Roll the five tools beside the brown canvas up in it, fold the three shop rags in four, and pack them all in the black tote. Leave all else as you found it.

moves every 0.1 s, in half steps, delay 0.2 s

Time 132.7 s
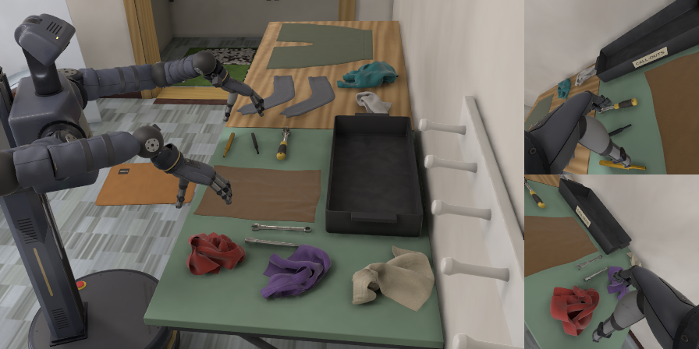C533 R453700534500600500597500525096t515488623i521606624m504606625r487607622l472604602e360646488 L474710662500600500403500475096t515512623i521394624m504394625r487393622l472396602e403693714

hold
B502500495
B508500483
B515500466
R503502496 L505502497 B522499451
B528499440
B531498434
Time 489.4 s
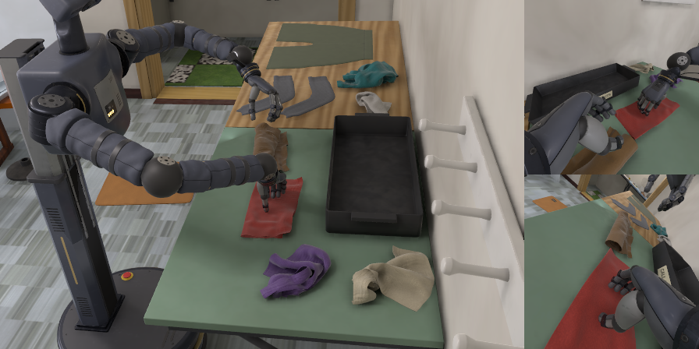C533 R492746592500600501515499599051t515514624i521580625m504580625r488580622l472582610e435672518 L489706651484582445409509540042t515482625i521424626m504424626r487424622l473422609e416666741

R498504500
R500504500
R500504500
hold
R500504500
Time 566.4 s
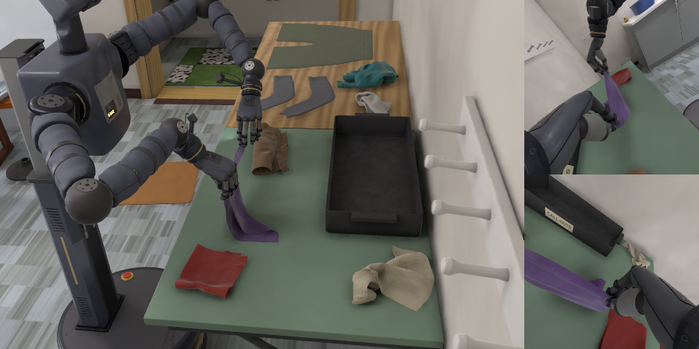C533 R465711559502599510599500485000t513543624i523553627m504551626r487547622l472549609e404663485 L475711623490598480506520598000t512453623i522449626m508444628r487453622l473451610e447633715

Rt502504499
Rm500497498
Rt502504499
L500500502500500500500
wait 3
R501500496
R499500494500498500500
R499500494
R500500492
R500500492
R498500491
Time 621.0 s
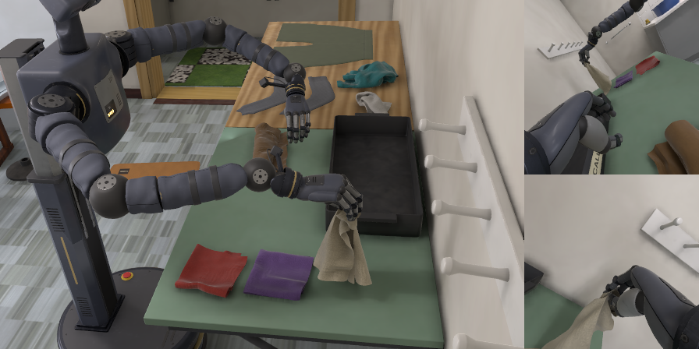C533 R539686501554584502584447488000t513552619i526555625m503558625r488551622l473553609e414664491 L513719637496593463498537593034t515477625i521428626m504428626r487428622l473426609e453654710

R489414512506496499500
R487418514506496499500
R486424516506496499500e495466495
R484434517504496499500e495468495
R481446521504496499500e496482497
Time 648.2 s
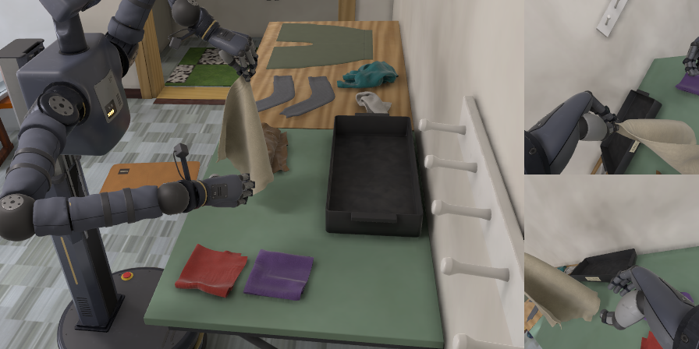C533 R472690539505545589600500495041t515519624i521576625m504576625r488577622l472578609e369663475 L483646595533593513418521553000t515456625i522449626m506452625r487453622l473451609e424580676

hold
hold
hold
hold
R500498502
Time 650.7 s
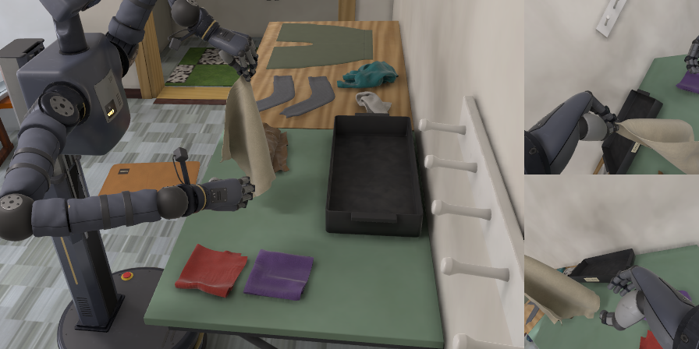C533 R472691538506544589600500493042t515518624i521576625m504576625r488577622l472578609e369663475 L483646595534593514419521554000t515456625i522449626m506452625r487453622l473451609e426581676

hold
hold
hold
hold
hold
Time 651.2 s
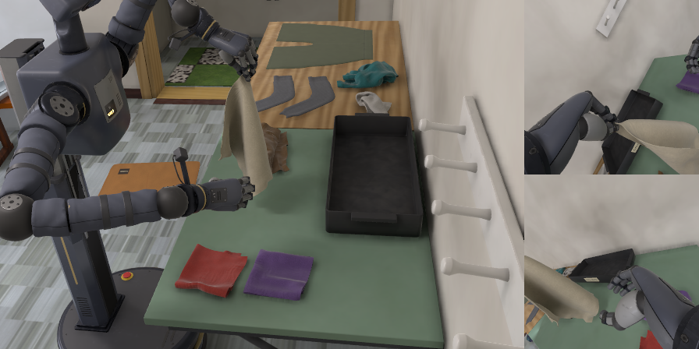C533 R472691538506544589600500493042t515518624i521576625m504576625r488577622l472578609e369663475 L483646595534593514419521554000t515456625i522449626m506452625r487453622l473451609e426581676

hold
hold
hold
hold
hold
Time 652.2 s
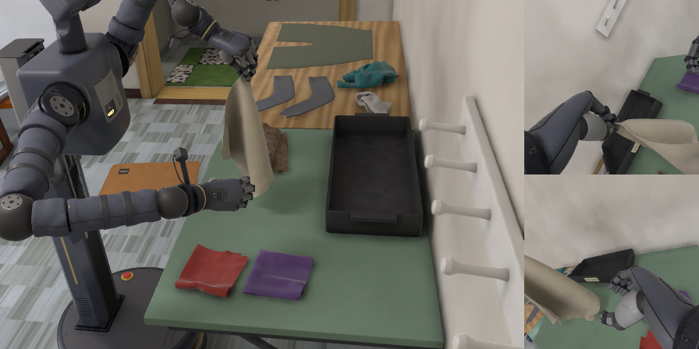C533 R472691538506544589600500493042t515518624i521576625m504576625r488577622l472578609e369663475 L483646595534593514419521554000t515456625i522449626m506452625r487453622l473451609e426581676

hold
hold
hold
hold
hold
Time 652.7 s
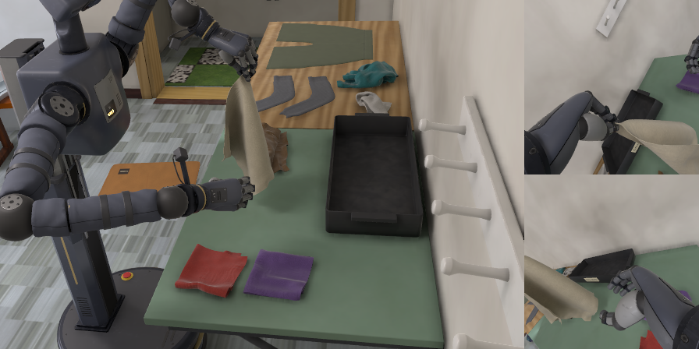C533 R472691538506544589600500493042t515518624i521576625m504576625r488577622l472578609e369663475 L483646595534593514419521554000t515456625i522449626m506452625r487453622l473451609e426581676

hold
hold
hold
hold
hold
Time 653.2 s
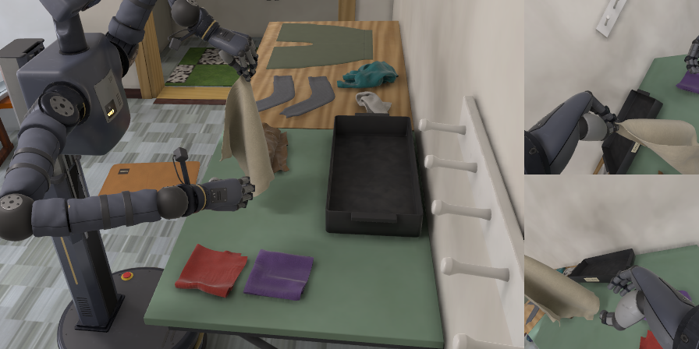C533 R472691538506544589600500493042t515518624i521576625m504576625r488577622l472578609e369663475 L483646595534593514419521554000t515456625i522449626m506452625r487453622l473451609e426581676

hold
hold
hold
hold
hold
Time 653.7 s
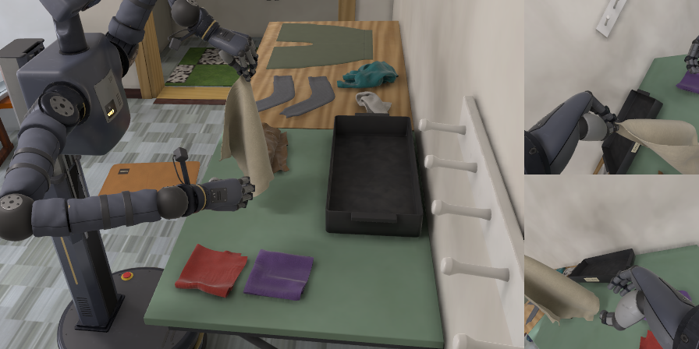C533 R472691538506544589600500493042t515518624i521576625m504576625r488577622l472578609e369663475 L483646595534593514419521554000t515456625i522449626m506452625r487453622l473451609e426581676

hold
hold
hold
R496502518502500500500t500501500r500499500l500499500
R492504537t501500500r500498500l500498500
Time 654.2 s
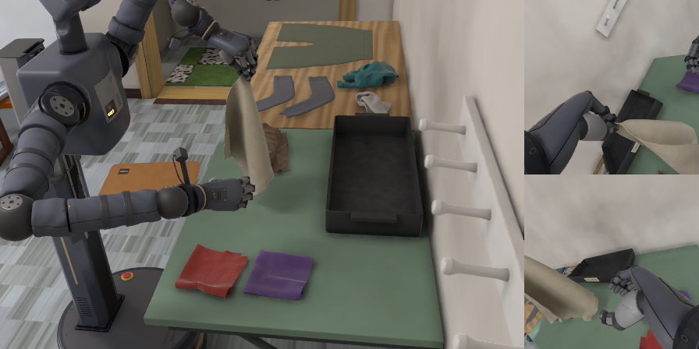C533 R472691538506544589600500493042t515518624i521576625m504576625r488577622l472578609e369663475 L483646595534593514419521554000t515456625i522449626m506452625r487453622l473451609e426581676

R489508553504500501500t501506500i499497500m500499500
R489506563504500499500t500502500i500498500m500498500r500498500
R488508567504500499500t500508499i500496500
R488508567504500499500t499499500i500499500m500498500r500498500l501498500
R488510567504502501500t500503500i500498500m500499500
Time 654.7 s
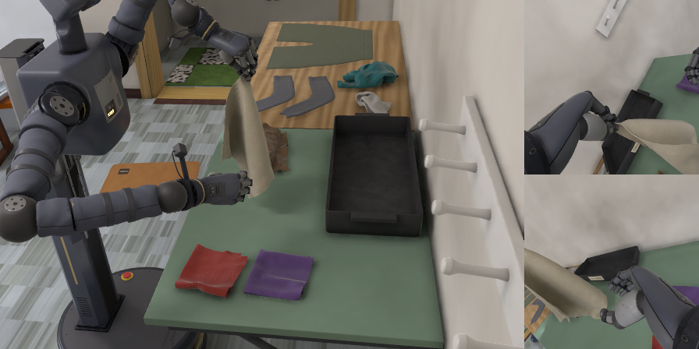C533 R470693548506542590600500493037t516522624i521574625m504575625r488575622l472577609e370665475 L483646595534593514419521554000t515456625i522449626m506452625r487453622l473451609e426581676

R488510565504502501500t500498500i500499500m500501500l500498500
R489508561m500499500
R488506555504500501500t500499500m500501500r500499500e532488503
R491504545504500499500t500499500m500498500e530494504
R493504531e516506503
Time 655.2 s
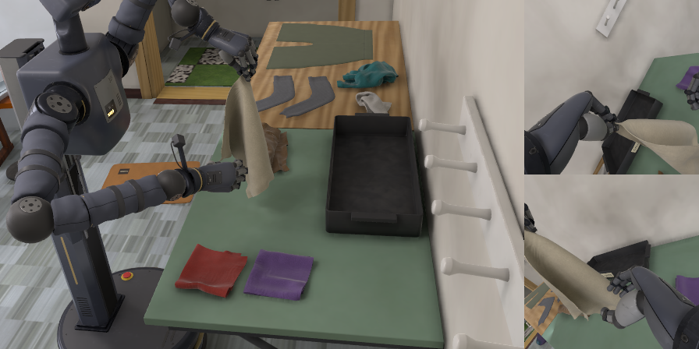C533 R467695568507539592600500492034t515523624i521571625m504573625r488573622l472574609e378665476 L483646595534593514419521554000t515456625i522449626m506452625r487453622l473451609e426581676

R496502518e507512504 L500500500
Re502508502
hold
hold
hold
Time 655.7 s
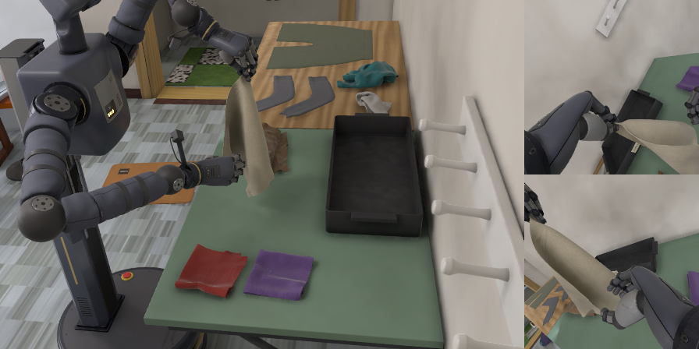C533 R466696574507537592600500493034t515522624i521571625m504572625r488572622l472574609e381667477 L484646595534593514419521554000t515456625i522449626m506452625r487453622l473451609e426581676

hold
hold
hold
hold
hold
hold
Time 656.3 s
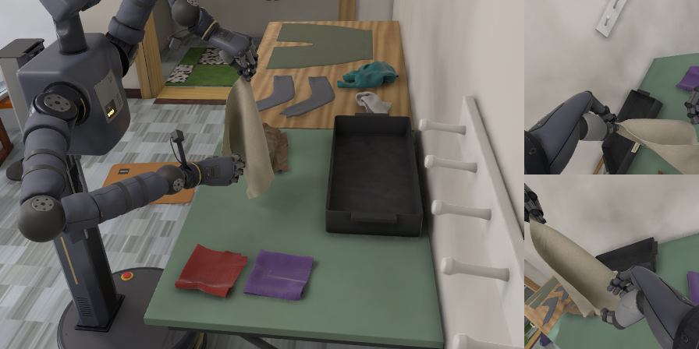C533 R466696573507537592600500492034t515522624i521571625m504572625r488572622l472574609e381667477 L484646595534593514419521554000t515456625i522449626m506452625r487453622l473451609e426581676

hold
hold
hold
hold
hold
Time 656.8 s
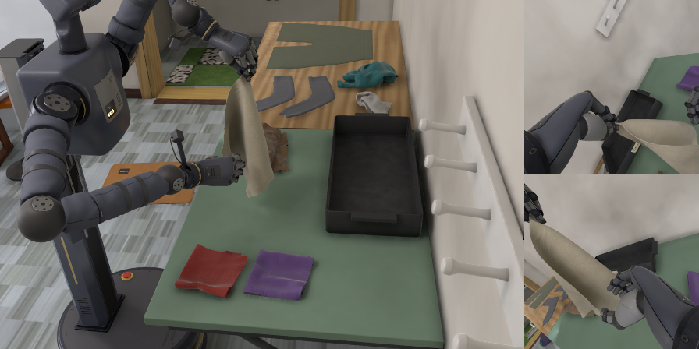C533 R466696573507537592600500492034t515522624i521571625m504572625r488572622l472574609e381667477 L484646595534593514419521554000t515456625i522449626m506452625r487453622l473451609e426581676

hold
hold
hold
hold
hold
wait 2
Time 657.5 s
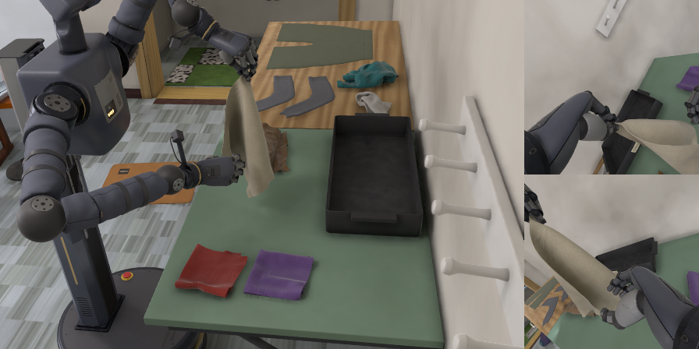C533 R466696573507537592600500492034t515522624i521571625m504572625r488572622l472574609e381667477 L484646595534593514419521554000t515456625i522449626m506452625r487453622l473451609e426581676

hold
hold
hold
hold
hold
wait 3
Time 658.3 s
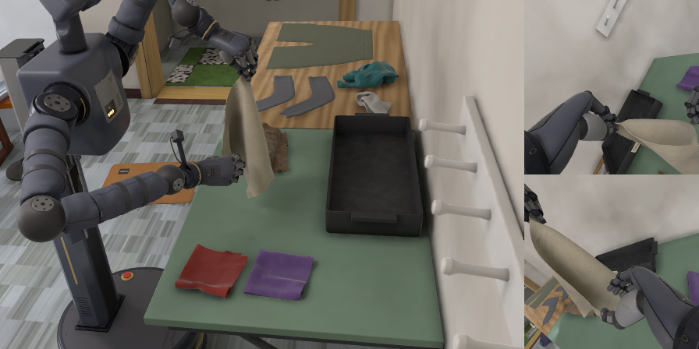C533 R466696573507537592600500492034t515522624i521571625m504572625r488572622l472574609e381667477 L484646595534593514419521554000t515456625i522449626m506452625r487453622l473451609e426581676

hold
hold
hold
R486502507500502500500
R475504513500508498500
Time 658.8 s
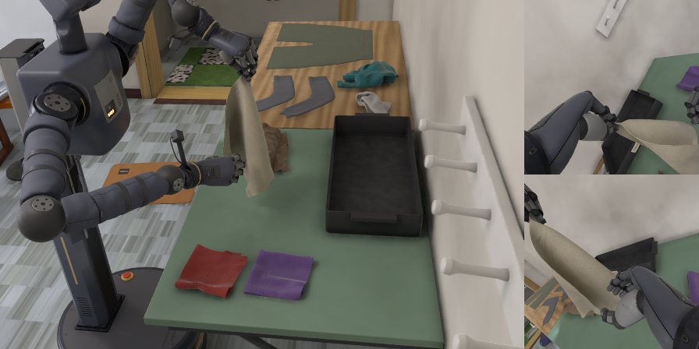C533 R466696573507537592600500492034t515522624i521571625m504572625r488572622l472574609e381667477 L484646595534593514419521554000t515456625i522449626m506452625r487453622l473451609e426581676

R468504516498514498500e461554508
R470504518499518496500l500499500e465558513
R481504523499516496500t500504500i500497500m500499500
R493506523501514496500t500501500i500499500r500499500
R503508523501512496500t500506499i500497499m500499500
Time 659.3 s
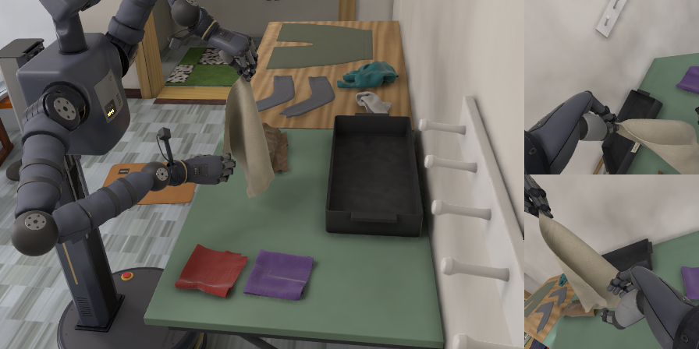C533 R460697577518538591598498482034t515522624i521571625m504572625r488572622l472574609e374677479 L483646595534593514419521554000t515456625i522449626m506452625r487453622l473451609e426581676

R507512526499508496500t500500501i500501500m500499500r500499500l500499500
R508512528499506496500t500502500i500498500
R510512529498506498500t500498500i500502500m500501500r500499500l500499500
R512510523t500499500i500501500m500499500
R510508519500504498500i500501500
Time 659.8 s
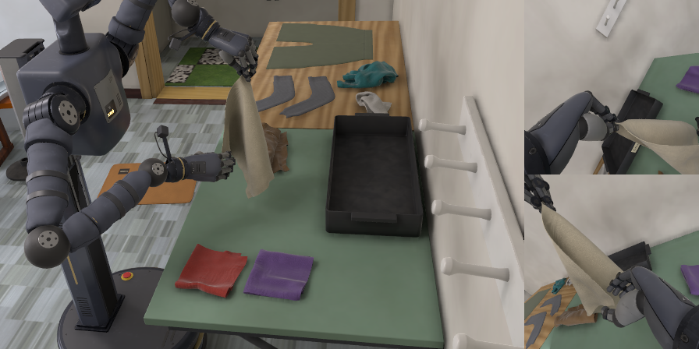C533 R462700585527537589596494473029t515526624i521568625m504570625r488570622l472573609e375695487 L483646595534593514419521554000t515456625i522449626m506452625r487453622l473451609e426581676

hold
R502502502
R500500500
hold
hold
hold
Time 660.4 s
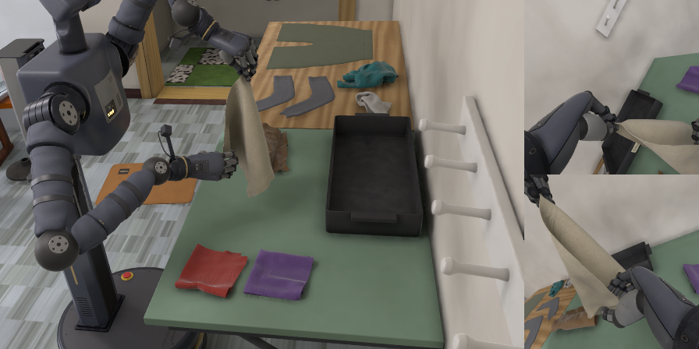C533 R463701587529537588595493471030t515524624i521569625m504569625r488570622l472572609e376699490 L483646595534593514419521554000t515456625i522449626m506452625r487453622l473451609e426581676

hold
Rt500505500i500496500m500496500r500495500l500495500
hold
Rt500505500i500496500m500496500r500495500l500494500
Rt500504500i500496500m500496500r500495500l500494500
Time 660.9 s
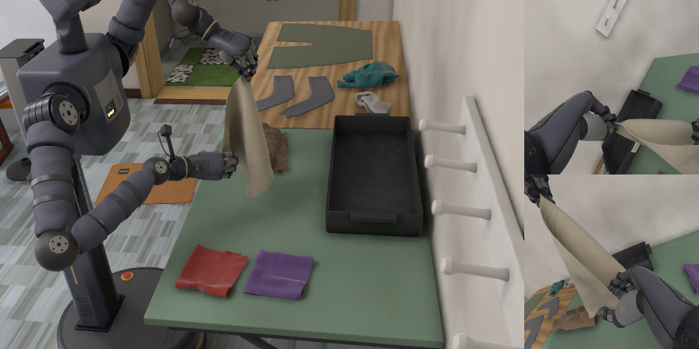C533 R463701587529537588596493471028t515526624i521569625m504568625r488569622l472571610e376699490 L484646595534593514419521554000t515456625i522449626m506452625r487453622l473451609e426581676

Rt500504500i500496500m500496500r500495500l500494500
Rt500504500i500496500m500496500r500495500l500494500
Rt500504500i500496500m500496500r500495500l501494500
Rt500504500i500496500m500496500r500495500l501494500
Rt500504500i500496500m500496500r500494500l500494500
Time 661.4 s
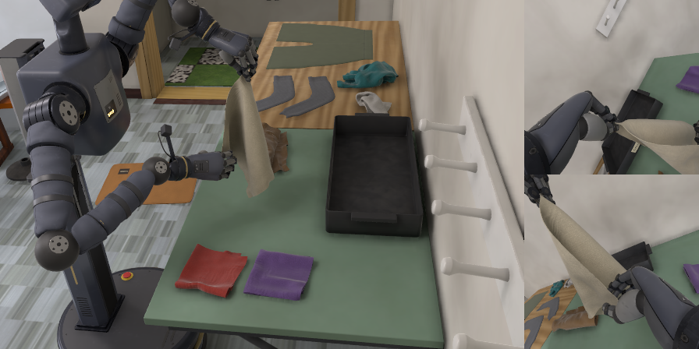C533 R463701587529537588596493471014t515533624i521562625m504561625r488560622l472561610e376699490 L484646595534593514419521554000t515456625i522449626m506452625r487453622l473451609e426581676

Rt500504500i500496500m500496500r500494500
Rt500504500i500495500m500496500
Rt500505500i500495500m500495500
Rt500505500i500495500m500495500r500498500l500499500
Rt500506500i500494500m500495500r500496500l500496500
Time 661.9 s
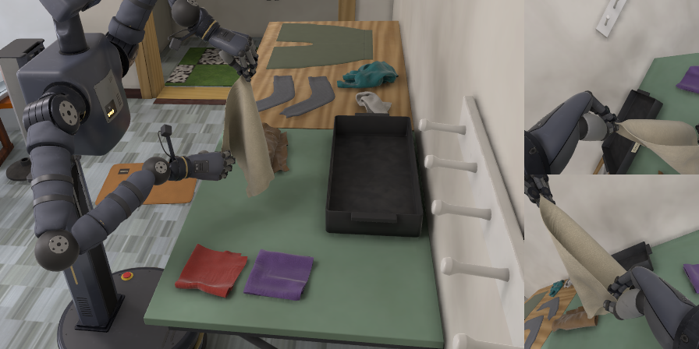C533 R463701587529537588596493471002t515539624i521555625m504555625r488552622l472553610e376699490 L484646595534593514419521554000t515456625i522449626m506452625r487453622l473451609e426581676

Rt500507500i500493499m500495500
Rt500509497i499494498m500498499
Rt502526490i498484494m500492496
Rt504539481i497477490m501488494
Rt505544476i496474487m501487493
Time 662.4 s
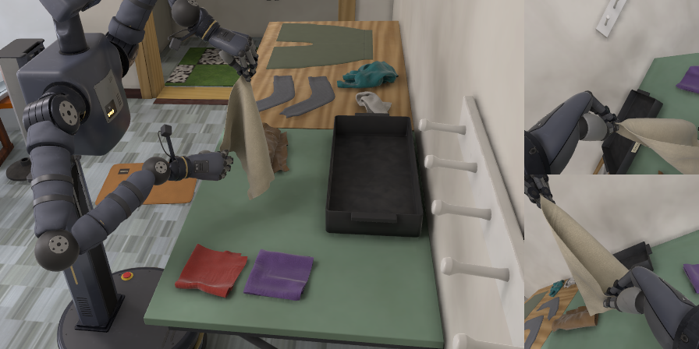C533 R463701587529537588596493471000t515541626i522553626m504550626r488547622l472550610e376699490 L484646595534593514419521554000t515456625i522449626m506452625r487453622l473451609e426581676

hold
hold
hold
hold
R506498493492500500500 L507502508500498500500e509506508
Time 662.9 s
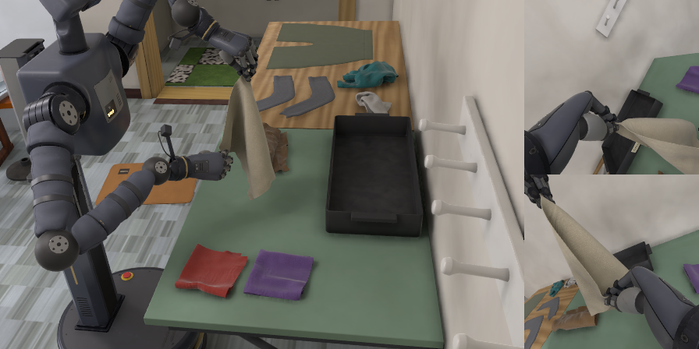C533 R463701587529537588596493471000t515544625i522552626m505549625r488547622l472549610e376699490 L484646595534593514419521554000t515456625i522449626m506452625r487453622l473451609e426581676

R512494484484498501500 L513504515496496501500e519514518
R518490475475498501500 L520508521491492502500e525522528
R521486470471500500500 L523512525491490502500e521520527
R521484468469500500500 L522514529491490502500e513516525
R521482468469498502500 L520516529489492502500e509512526
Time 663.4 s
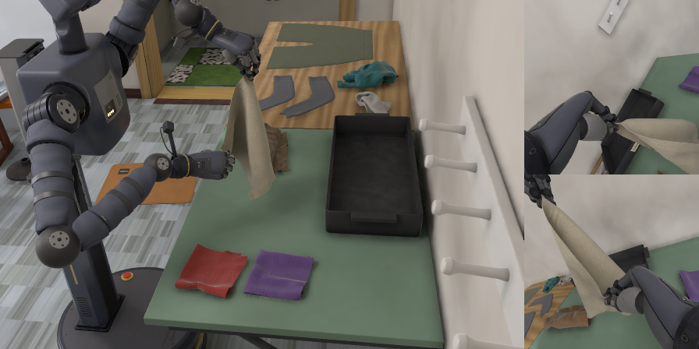C533 R465700584528546584596491473000t515545625i522552626m505549625r488547622l472549610e380693487 L486647598533594512417522551000t515456625i522449626m506452625r487453622l473451609e429584680

R524480466469500502500 L519518528489492502500
R524476464469502500500m500488494 L520522533489490502500
R526474465472502498500 L520526533487490501500
R527472467472500498500 L518526530488492499500
R527470471469502500500 L517528528490492500500e518526530
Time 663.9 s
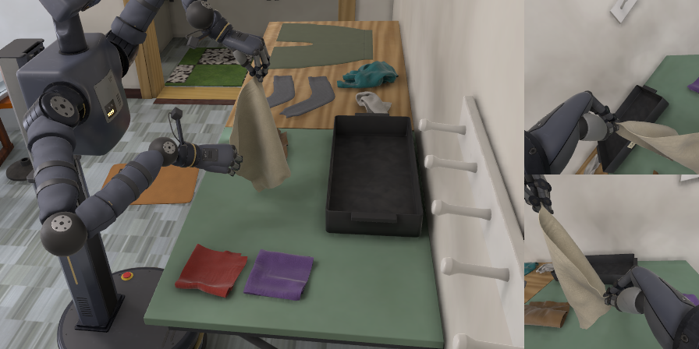C533 R471696574528568567596484476000t515545625i522552626m505548625r488547622l472549610e387681483 L492652605530595506412525541000t516456625i522449626m506452625r487453622l473451609e432588687

R526468473471502500500 L513530525490492500500e526536532
R530468476472502498500 L513534523488492499500
R531466478472504498500 L514536521488490499500
R531464480472504498500 L513536517490490500500
R530464484472504498500 L512534513490492500500
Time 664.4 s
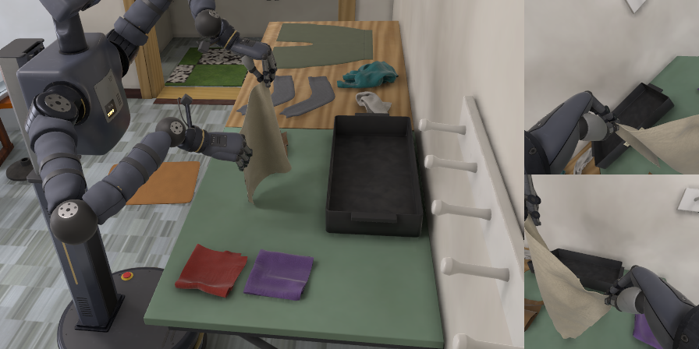C533 R479688565530583547595477480000t515546625i523552626m505548626r488547622l472549610e395674483 L496660612530595498410529531000t516456625i522449626m506452625r487453622l473451609e437596695

R531468488470504498500 L511534508488492499500
R532468492470504498500 L513534507488492499500
R530470494472506496500e546470522 L513532507488492498500
R528474496476506497500e541472521 L509526504490492498500
R521480496480504498500 L506520501492494498500
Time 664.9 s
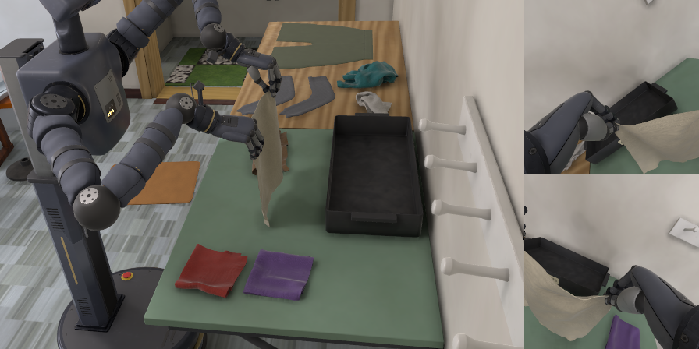C533 R488679560533592521594470484000t515546625i523553626m505548626r488547622l472549610e407668488 L499669615531595490408532521000t516456625i522449626m506452625r487453622l473451609e442603699

R515486499484502499500 L504514499494496499500
R506492499 L504508499
R502496500
L498500500
hold
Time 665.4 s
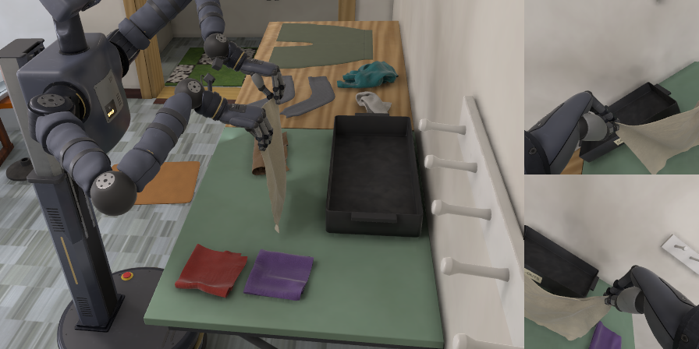C533 R493675559535594505593466486000t515546625i523553626m505548626r488547622l472549610e415663492 L502675616532593485407534514000t516456625i522448626m506453625r487453622l473451609e445607699

hold
hold
hold
R500500500
hold
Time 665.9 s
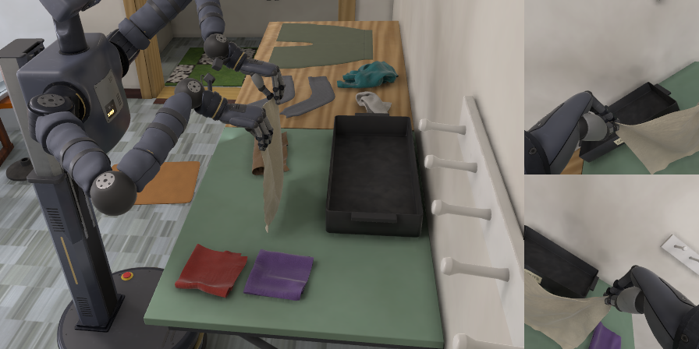C533 R493675559535594505593466486000t515546625i523553626m505548626r488547622l472549610e415663492 L501675616532593486407534514000t516456625i522448626m506453625r487453622l473451609e445607699

hold
hold
hold
hold
hold
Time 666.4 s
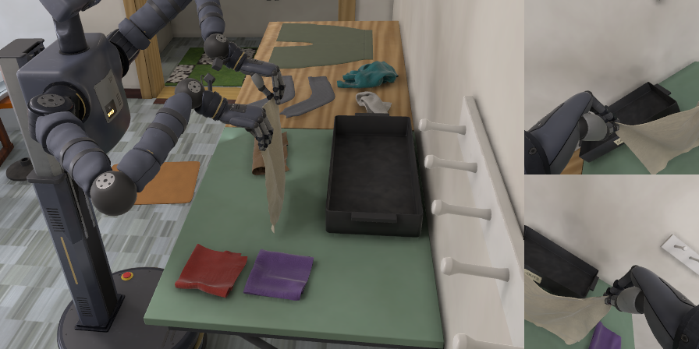C533 R493675558535594505593466486000t515546625i523553626m505548626r488547622l472549610e415663492 L501675615532593486407534514000t516456625i522448626m506453625r487453622l473451609e445607699

hold
R511500496 L512500501
R522500492 L524500501
R533502489 L536500502498500502500e513524505
R539502488 L543500501e515528505
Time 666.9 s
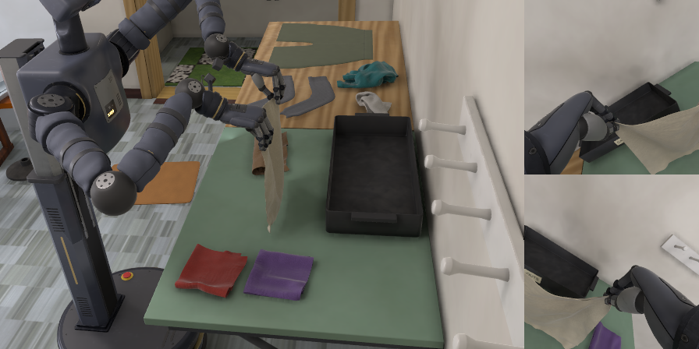C533 R494675558535594505593466486000t515546625i523553626m505549626r488547622l472549610e415663492 L502675616533593486407534514000t516456625i522448626m506453625r487453622l473451609e445608699

R541500488 L543502501e511516498
R535498489 L537500500
R527498489500500498500 L527498499
R518500492 L518498500
R511500496 L510500500
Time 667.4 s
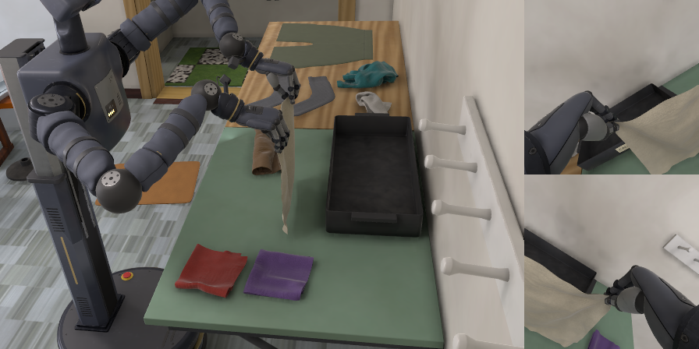C533 R504675555534594505593467486000t515546625i523553626m505549626r488547622l472549610e417663494 L513675616532594485407534514000t516456624i522448626m506453625r487453622l473451609e448612699

L504500501
hold
hold
hold
hold
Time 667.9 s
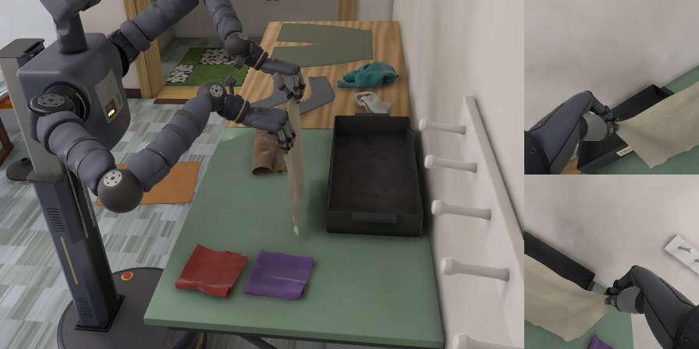C533 R507675554535593505593466486000t515546625i523553626m505549626r488547622l472549610e418664495 L516675616532594485407534514000t516456624i522448626m506453625r487453622l473451609e448613698

hold
hold
hold
hold
hold
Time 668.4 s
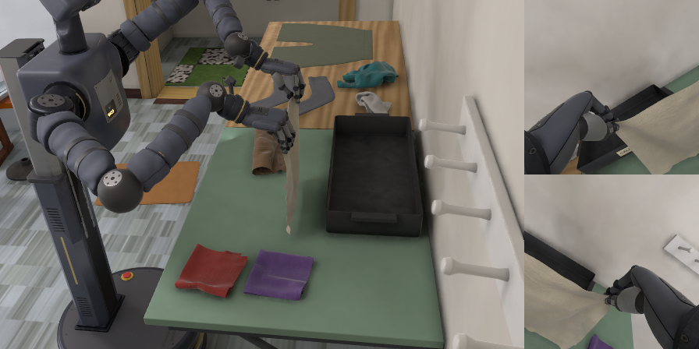C533 R506675554535593505593466486000t515546625i523553626m505549626r488547622l472549610e418664495 L516675616532594485407534514000t516456624i522448626m506453625r487453622l473451609e448613698

hold
hold
hold
hold
hold
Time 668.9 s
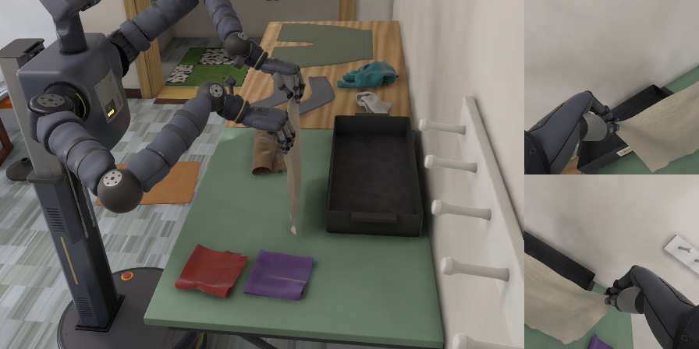C533 R506675554535593505593466486000t515546625i523553626m505549626r488547622l472549610e418664494 L516675616532594485407534514000t516456624i522448626m506453625r487453622l473451609e448613698

hold
hold
hold
hold
hold
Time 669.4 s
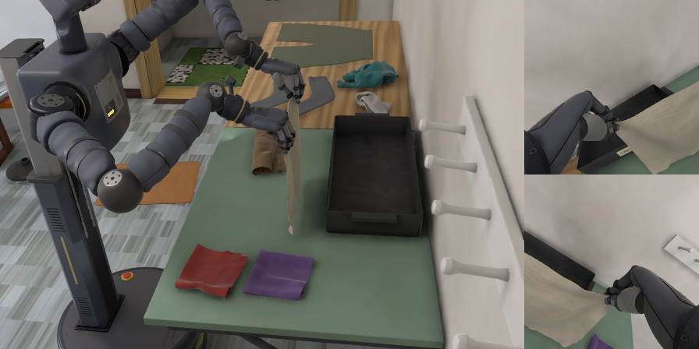C533 R506675554535593505593466486000t515546625i523553626m505549626r488547622l472549610e418664494 L516675616532594485407534514000t516456624i522448626m506453625r487453622l473451609e448613698

hold
hold
hold
hold
hold
